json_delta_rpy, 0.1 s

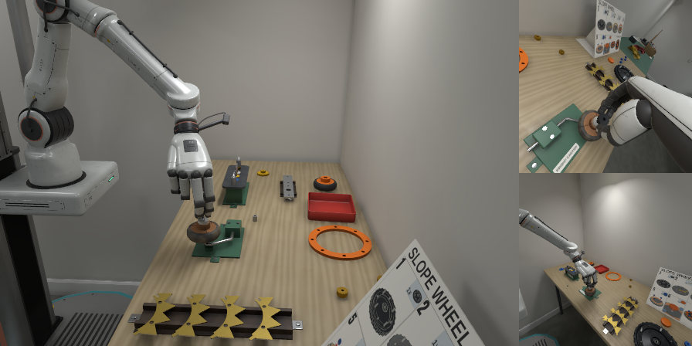R 561 -202 953, 1 0 -100, 29 -96 1, 23, tips 21 44 176, 34 88 178, 9 89 178, -14 60 80, -31 60 72. Base. Camera 744 -1102 1403, -3 93 -36, 100 4 1

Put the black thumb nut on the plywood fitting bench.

{"arm": {"position": {"x": -2.0, "y": -5.2, "z": 6.0}, "rotation": {"roll": 0.0, "pitch": 0.0, "yaw": -2.4}, "grip": 0.06}}
